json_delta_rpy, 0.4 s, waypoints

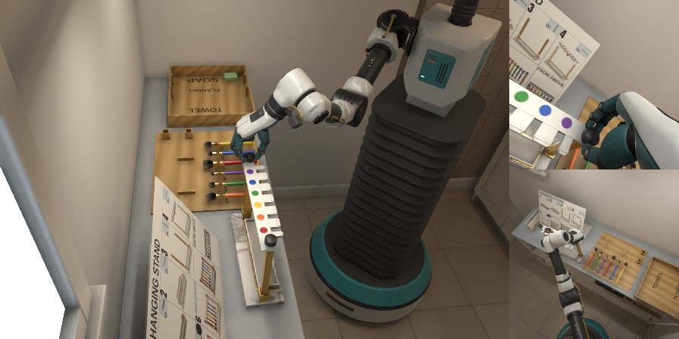R 662 -257 259, 0 1 -100, 69 -72 -1, 20, tips 14 29 124, 24 64 125, 7 65 125, -10 40 63, -21 40 56. Base. Camera 1378 243 1016, -61 -41 -68, -60 80 6

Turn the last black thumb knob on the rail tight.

{"arm": {"position": {"x": 0.1, "y": -0.2, "z": 0.0}, "rotation": {"roll": -0.7, "pitch": 0.1, "yaw": -30.7}, "grip": 0.06, "thumb": {"thumb_x": 2.2, "thumb_y": 14.1, "thumb_z": -4.2}, "index": {"index_x": -1.0, "index_y": -9.1, "index_z": -2.0}, "middle": {"middle_x": -0.2, "middle_y": -7.1, "middle_z": -2.7}, "ring": {"ring_x": 0.1, "ring_y": 0.0, "ring_z": -4.9}, "little": {"little_x": 0.2, "little_y": 0.3, "little_z": -3.2}}, "base": {"forward": 0.1, "left": -0.1, "turn_left": 0.0}}
